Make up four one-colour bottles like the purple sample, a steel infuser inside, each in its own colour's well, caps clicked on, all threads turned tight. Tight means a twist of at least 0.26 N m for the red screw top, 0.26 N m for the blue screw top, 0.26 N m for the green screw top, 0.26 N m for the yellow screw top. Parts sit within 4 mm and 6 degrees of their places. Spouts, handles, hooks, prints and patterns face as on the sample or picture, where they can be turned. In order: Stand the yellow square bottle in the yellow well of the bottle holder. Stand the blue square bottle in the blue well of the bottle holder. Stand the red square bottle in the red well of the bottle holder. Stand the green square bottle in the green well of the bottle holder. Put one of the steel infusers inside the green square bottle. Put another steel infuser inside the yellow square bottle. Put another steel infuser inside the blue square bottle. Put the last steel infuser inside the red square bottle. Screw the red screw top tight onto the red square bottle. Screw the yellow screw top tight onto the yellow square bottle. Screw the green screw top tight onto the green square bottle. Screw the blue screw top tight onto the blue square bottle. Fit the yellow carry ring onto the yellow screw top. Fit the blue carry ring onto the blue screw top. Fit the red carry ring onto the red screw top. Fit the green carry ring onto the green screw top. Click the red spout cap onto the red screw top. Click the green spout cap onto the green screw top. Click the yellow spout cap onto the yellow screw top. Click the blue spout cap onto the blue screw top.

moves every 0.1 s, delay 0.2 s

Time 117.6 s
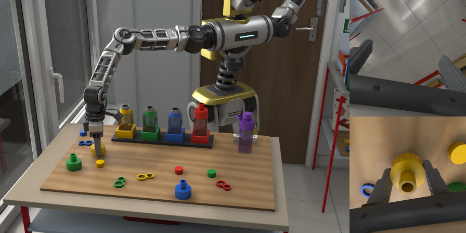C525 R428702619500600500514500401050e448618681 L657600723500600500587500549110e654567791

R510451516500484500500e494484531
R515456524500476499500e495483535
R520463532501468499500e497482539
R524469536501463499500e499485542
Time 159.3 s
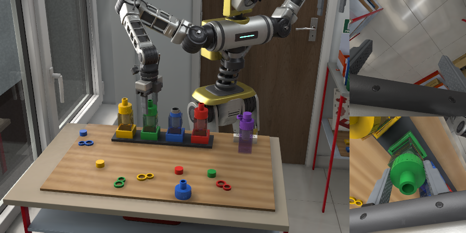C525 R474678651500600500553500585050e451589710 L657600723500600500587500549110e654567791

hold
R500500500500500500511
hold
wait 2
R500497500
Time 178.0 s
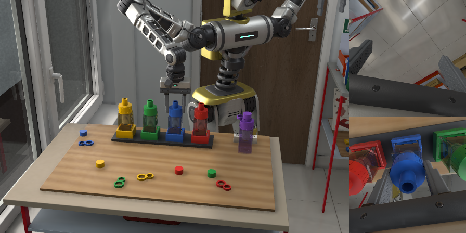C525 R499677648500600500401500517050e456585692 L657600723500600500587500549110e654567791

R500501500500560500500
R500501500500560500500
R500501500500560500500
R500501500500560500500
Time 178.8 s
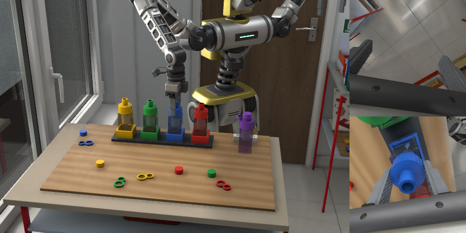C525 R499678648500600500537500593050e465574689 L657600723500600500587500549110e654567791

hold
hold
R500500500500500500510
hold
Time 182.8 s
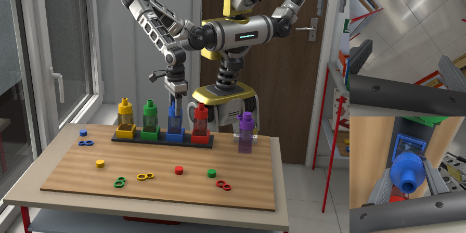C525 R499678648500600500470500596050e461579690 L657600723500600500587500549110e654567791

R500500500500515500500
R500500500500511500500
R500500500500510500500
R500500500500499500500
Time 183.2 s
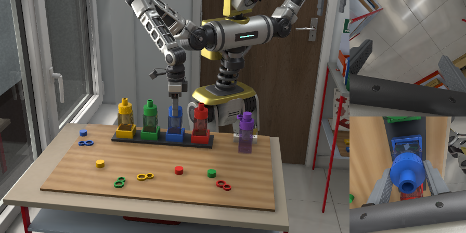C525 R499678648500600500503500600050e463576690 L657600723500600500587500549110e654567791

hold
hold
hold
hold
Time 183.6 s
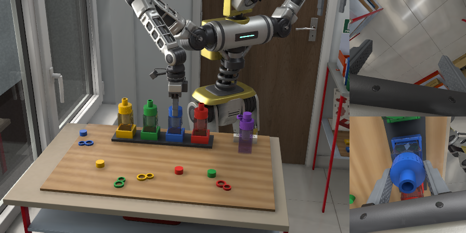C525 R499678648500600500504500600050e463576690 L657600723500600500587500549110e654567791

R500500500500499500511
hold
R500500500500500500500
hold
R500494500
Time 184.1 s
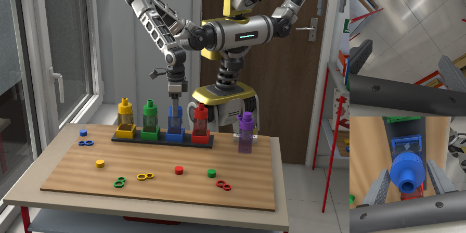C525 R499678648500600500503500600061e463576690 L657600723500600500587500549110e654567791

R500482500
R499468498e495498522
R498457495501499500500e486510525
R494462486501498500500e483518513
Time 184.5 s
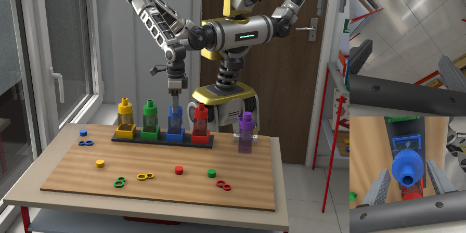C525 R499674648500600500503500600061e463575692 L657600723500600500587500549110e654567791

R487483470500496500500e488519490
R486500467500495500500e491519479
R492504481e489522485
Re487524494
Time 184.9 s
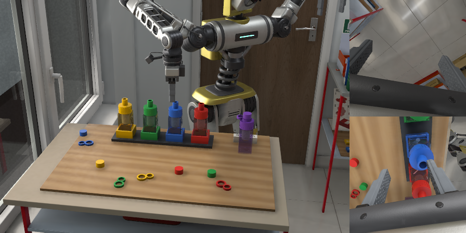C525 R495661639500600500499500600061e457581697 L657600723500600500587500549110e654567791

R500500500e487524498
Re489524498
Re490524497
Re491524497
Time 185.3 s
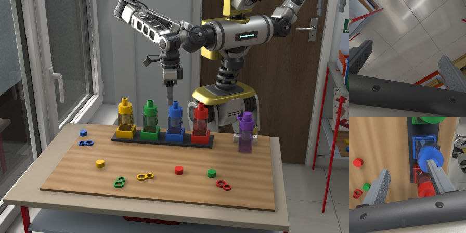C525 R494661636500600500497500600061e452591693 L657600723500600500587500549110e654567791

R496504490500499500488e494522491
R488512472500496500500
R482519458500494500500
R480521454501494500500
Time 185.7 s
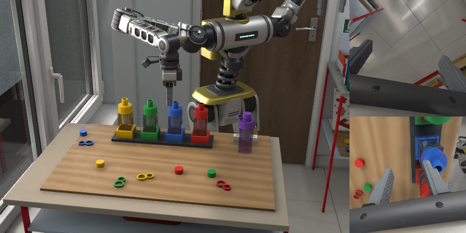C525 R493662635500600500497500600049e448601691 L657600723500600500587500549110e654567791

R480520454500494500500
R480520454499493501500
R480520454499493501500
R480520454499494500500
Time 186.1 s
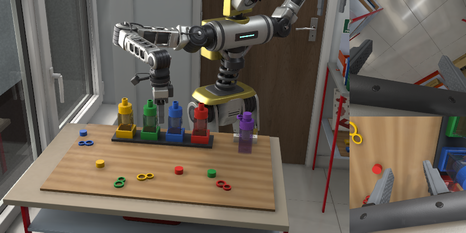C525 R485671613501600501487499599049e450611678 L657600723500600500587500549110e654567791

R480520454499494500500
R480520454499494501500
R483524458499494501500
R485529463499495501500
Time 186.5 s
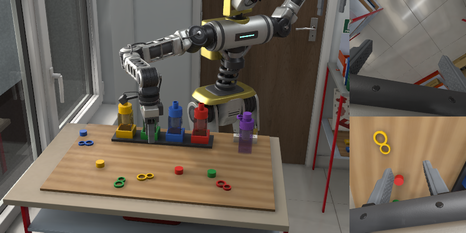C525 R478679596501600501479500598049e458629665 L657600723500600500587500549110e654567791

R489531474499496501500
R494529486
R496520494
R498509498
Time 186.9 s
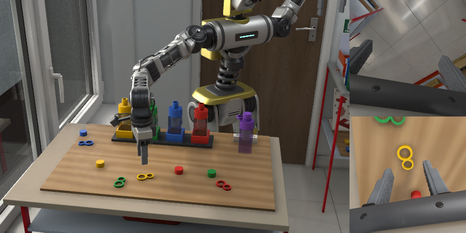C525 R472692580500600501471499596049e472640652 L657600723500600500587500549110e654567791

hold
hold
hold
R499507500
R499514500
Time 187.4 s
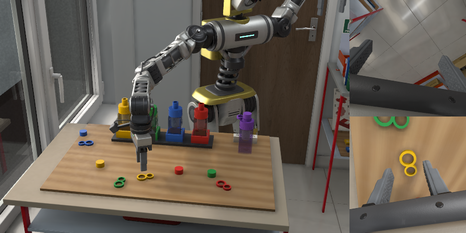C525 R471696579500600500471500596049e474641651 L657600723500600500587500549110e654567791

R500521500
R500523500500501500500
R500520500
R500514500
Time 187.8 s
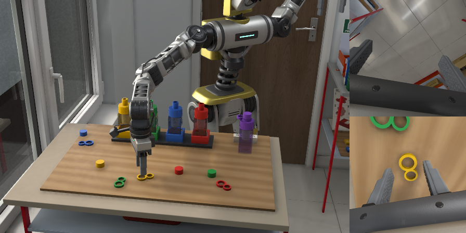C525 R471700579500600500471500596049e475643651 L657600723500600500587500549110e654567791

R500507500
R500502500
hold
R500500500500500500479
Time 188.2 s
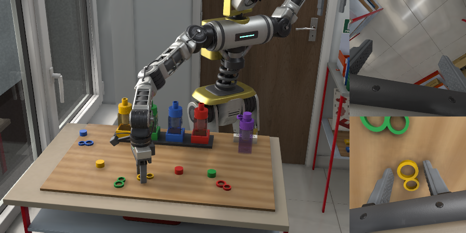C525 R471708579500600500472500596049e477645651 L657600723500600500587500549110e654567791

R500500500
hold
hold
hold
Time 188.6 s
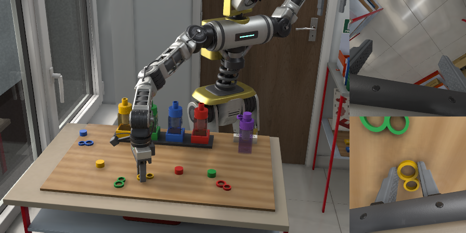C525 R471708579500600500472500596032e477645651 L657600723500600500587500549110e654567791

hold
R500487500500499500500
R499473503500497500500
R497463512500490499500
R494461523500481499500
R490465535500472500500
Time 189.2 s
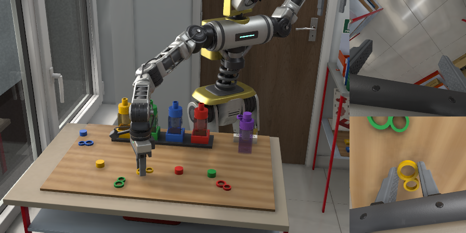C525 R471700580500600500468500595032e474643652 L657600723500600500587500549110e654567791

R489471543500465500500
R489474546501462499500
R490475546501461499500e478433537
R490476546501461499500e487437539
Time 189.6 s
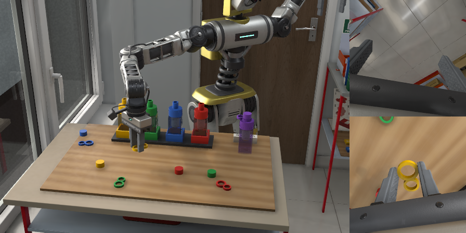C525 R466686595499600499431500572032e457631665 L657600723500600500587500549110e654567791

R489476547501462499500e493447541
R488475547501462500500e496458543
R488476547501461500500
R488476546500461499500
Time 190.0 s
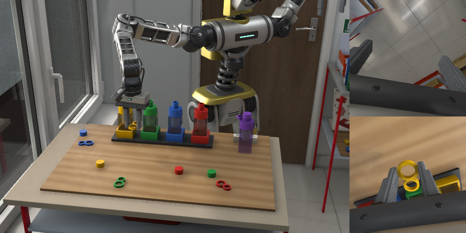C525 R461676615500600500403500524032e450604682 L657600723500600500587500549110e654567791

R487476546500461499500
R487475546501462500500
R488477546501462500500
R489485544501463500500
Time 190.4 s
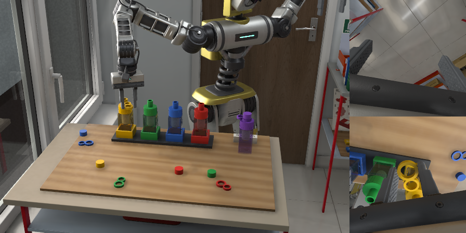C525 R456666632500600499404500473032e450592702 L657600723500600500587500549110e654567791

R490495540501466500500
R493507526500477500500
R497515512500489500500
R499513503
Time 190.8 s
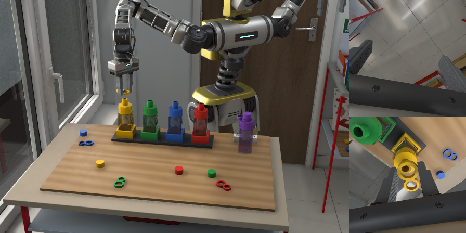C525 R451660651500600500431500427032e451591722 L657600723500600500587500549110e654567791

R499507501
R500502500500500500500
hold
hold
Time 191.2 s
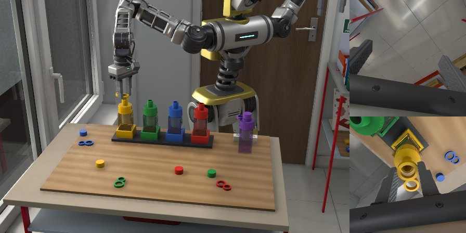C525 R450665654500600500439500421032e451592724 L657600723500600500587500549110e654567791

hold
R499502500
R500505500499500499500
R500507500
R500506501
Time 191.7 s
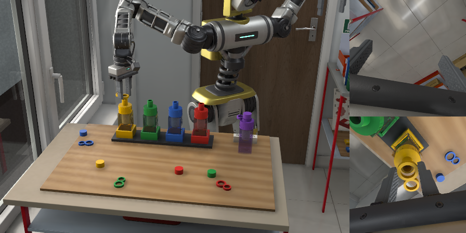C525 R450665654500600500439500421032e451592724 L657600723500600500587500549110e654567791

R500503500
R500501500
hold
hold
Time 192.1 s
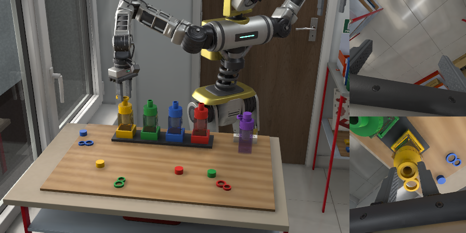C525 R450667654501600499439500421032e451593724 L657600723500600500587500549110e654567791

R500507500e497505499
R500513500
R500514500
R500510500
hold
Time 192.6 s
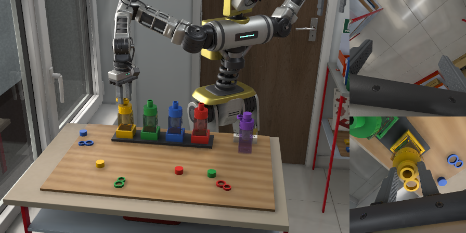C525 R450671654501600499439500421032e450594724 L657600723500600500587500549110e654567791

hold
hold
R500500500500500500511
hold
hold
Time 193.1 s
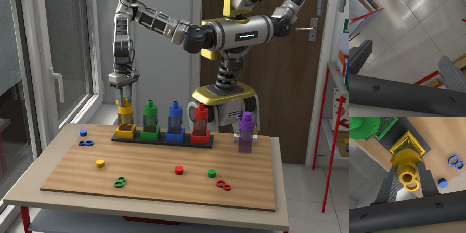C525 R450673654501600499439500421032e449595723 L657600723500600500587500549110e654567791

hold
R500493500
R500479500
R493471498501496500500
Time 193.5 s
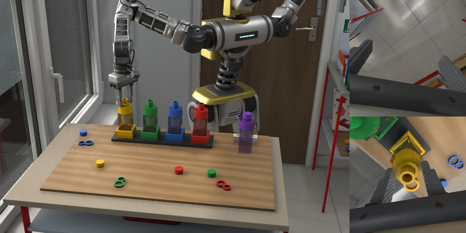C525 R450673654501600499439500421043e449595723 L657600723500600500587500549110e654567791

R479471493501488500500
R467485487500480500506
R459506483500474500500
R455522482500472500500
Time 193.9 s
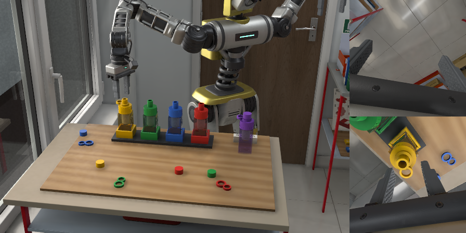C525 R448664654501600500443500418043e450593724 L657600723500600500587500549110e654567791

R455527482500473501500
R459531484500475501500
R465536487500479501500
R474541490500484501500e495523479
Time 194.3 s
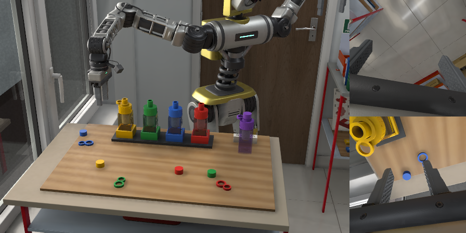C525 R428668645501600500481500402049e446601714 L657600723500600500587500549110e654567791

R483545493500489501500
R490542496499494501500
R496534499
R499523500
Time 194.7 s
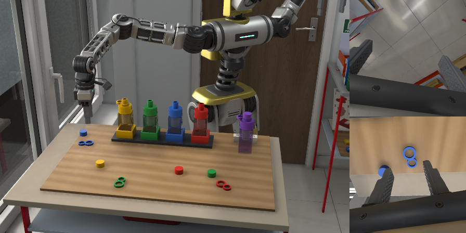C525 R417685640501600501506501400049e444611704 L657600723500600500587500549110e654567791

hold
R500502500500500500500
hold
hold
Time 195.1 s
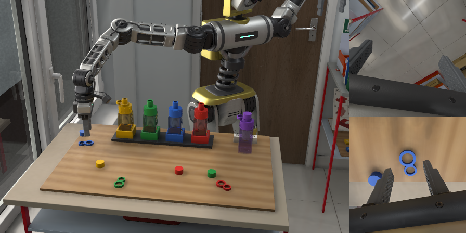C525 R415696640500600500508500400049e444614701 L657600723500600500587500549110e654567791

R501507500
R501515500
R500521500
R500523500
R500519500
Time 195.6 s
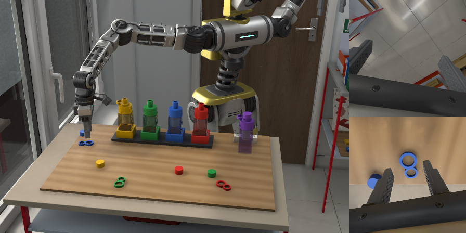C525 R416698640500600500508500400049e444614700 L657600723500600500587500549110e654567791

R500514500
R499507500
hold
R500500500
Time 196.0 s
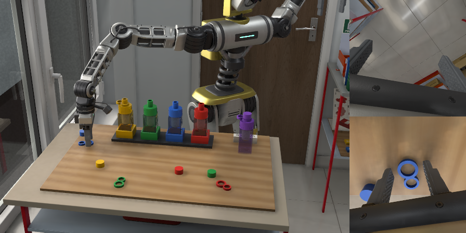C525 R416707640500600500508500400049e444617697 L657600723500600500587500549110e654567791

R500500500500500500479
hold
hold
hold
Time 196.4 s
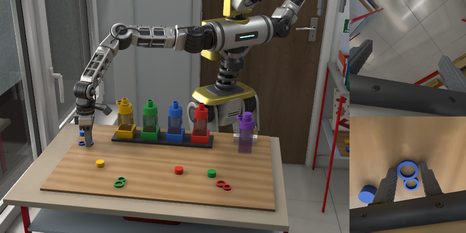C525 R416708640500600500508500400033e444617696 L657600723500600500587500549110e654567791

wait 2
R500487500
R501472500e499492513
R503459499500501500500e499489515
R507452497500503500500e500487515
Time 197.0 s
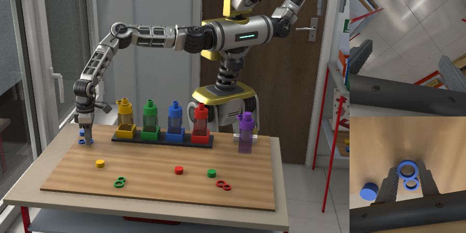C525 R416704640500600500508500400032e444616697 L657600723500600500587500549110e654567791

R515452494501506500500
R525457491501509500500
R536466490500512500500
R544473491500514500500
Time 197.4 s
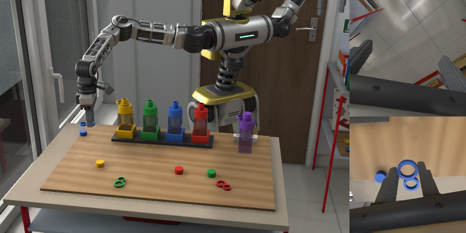C525 R420684638500600500502500400032e444611703 L657600723500600500587500549110e654567791

R548478494500515499500
R550481496500515499500
R550482500500514499500e502493504
R550483502500513500500e501496503
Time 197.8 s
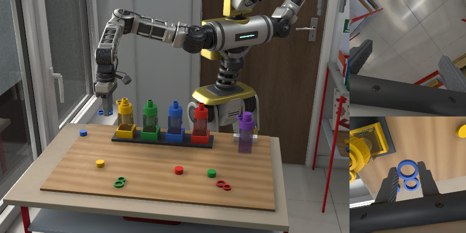C525 R440673635500600500481500402032e445605706 L657600723500600500587500549110e654567791

R550484505500513500500
R550484507500513499500
R550485509500512499500
R550485510500511499500
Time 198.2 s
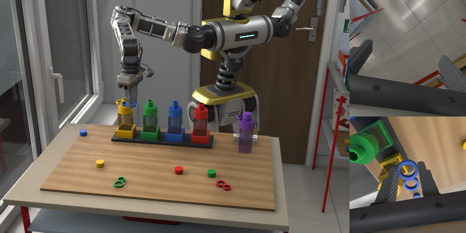C525 R461665637499600500462500407032e446602707 L657600723500600500587500549110e654567791

R550486512501511499500
R550488513501511499500e500502487
R548496514500510500500e500505483
R543505513500508500500
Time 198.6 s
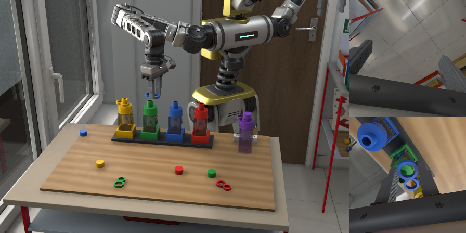C525 R483659643500600500448500415032e446599705 L657600723500600500587500549110e654567791

R529514509500506499500
R514518504
R504514501
R501506500
